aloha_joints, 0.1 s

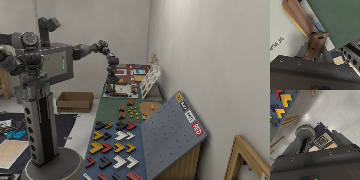R joints 147 45 -132 113 -78 34 147, 450 -374 1172, 0 0 -100, 0 -100 0, 110. L joints 78 98 -103 126 -68 -13 -81, 241 544 864, 0 0 -100, -27 -96 0, 46. Torso joints 757. Base. Camera 1412 -1011 1643, -47 80 -37, 85 52 5
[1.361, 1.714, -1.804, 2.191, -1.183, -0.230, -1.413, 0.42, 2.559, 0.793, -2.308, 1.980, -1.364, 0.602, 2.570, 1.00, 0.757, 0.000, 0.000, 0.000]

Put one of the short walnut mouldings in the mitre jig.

[1.381, 1.751, -1.866, 2.182, -1.145, -0.244, -1.399, 0.35, 2.557, 0.789, -2.310, 1.975, -1.363, 0.602, 2.567, 1.00, 0.756, 0.000, 0.000, 0.000]
